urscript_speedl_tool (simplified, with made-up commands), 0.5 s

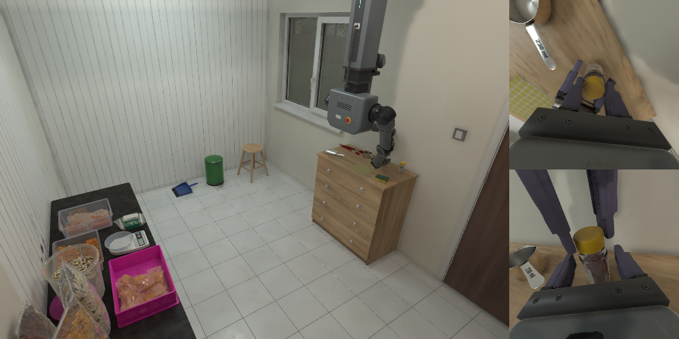R 1190 1164 2424, 59 22 78, 80 0 -60, 72. L 1187 1112 2420, 0 100 0, 96 0 -27, 40. Base. Camera 2075, 0 46 89, 100 0 0

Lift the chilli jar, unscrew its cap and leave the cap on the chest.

right: speedl(in_tool([0.000, -0.001, 0.001, 0.00, 0.00, 0.00]), a=5)
right: rq_move(165)
left: speedl(in_tool([0.000, 0.000, 0.001, 0.01, 0.00, 0.00]), a=5)
left: rq_move(180)
set_base([0.000, 0.000, 0.000])
